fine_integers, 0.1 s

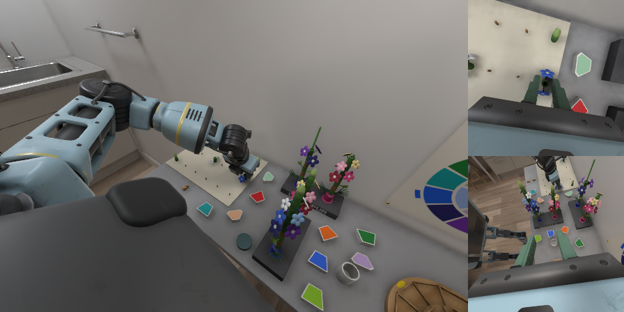R 463 -91 329, -8 67 -73, 99 12 0, 42. L 527 341 33, 36 5 -93, 12 -99 0, 25. Base. Head 44 42. Camera 177 58 523, 53 52 -67, 70 -71 0
46270,-9060,32888,-16615,-18750,-6464,4181,52715,34102,3251,-30591,-1868,-5694,2494,0,0,0,7745,7355

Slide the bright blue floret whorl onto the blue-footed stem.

46269,-9068,32898,-16605,-18744,-6463,4181,52714,34101,2791,-30596,-1871,-5710,2494,-7,14,1,7742,7356
